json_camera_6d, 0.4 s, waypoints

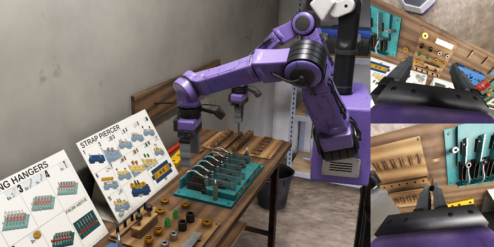R 235 -18 1867, 2 94 34, -45 31 -84, 13. L 15 95 1265, 2 95 32, -26 31 -91, 94. Base. Camera 759, -2 -95 -32
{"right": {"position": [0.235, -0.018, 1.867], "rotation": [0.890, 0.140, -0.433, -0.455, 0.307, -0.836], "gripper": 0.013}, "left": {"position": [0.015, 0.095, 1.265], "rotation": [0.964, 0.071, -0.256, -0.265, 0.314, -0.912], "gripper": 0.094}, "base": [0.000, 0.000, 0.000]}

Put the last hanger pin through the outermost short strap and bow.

{"right": {"position": [0.193, 0.030, 1.760], "rotation": [0.891, 0.137, -0.433, -0.454, 0.299, -0.839], "gripper": 0.009}, "left": {"position": [0.015, 0.095, 1.265], "rotation": [0.964, 0.071, -0.256, -0.265, 0.314, -0.912], "gripper": 0.094}, "base": [0.000, 0.000, 0.000]}
